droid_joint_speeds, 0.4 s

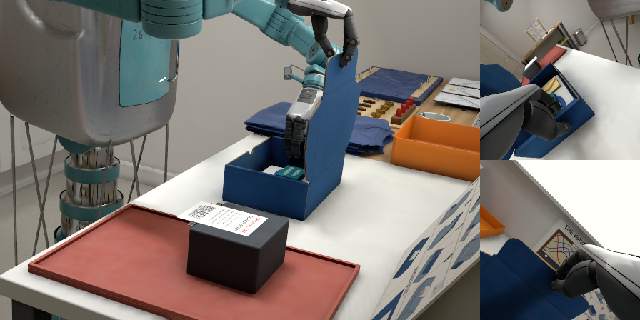R joints 92 18 -78 109 32 -96 80, 553 -19 1084, 33 1 -94, 94 0 33, 0, tips 15 41 124, 22 53 126, 5 54 125. L joints 64 44 -74 99 90 -57 -43, 446 117 851, 0 0 -100, -3 100 0, 5, tips 16 -37 124, 21 -57 125, 4 -58 125. Torso joints 301. Base. Camera 863 -1189 1281, -36 87 -32, 91 41 9

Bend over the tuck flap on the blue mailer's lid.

[-0.01, 0.02, -0.04, 0.09, -0.10, -0.03, 0.06, 1.00, 0.000, 0.000, 0.000, 0.000, 0.000, 0.000, 0.000, 0.000, 0.000, 0.00, 0.00, 0.00, 0.00, 0.00, 0.00, 0.00, 1.00, 0.003, -0.014, -0.010, -0.002, 0.012, -0.008, -0.001, 0.010, -0.005, 0.000, 0.000, 0.000, 0.000]
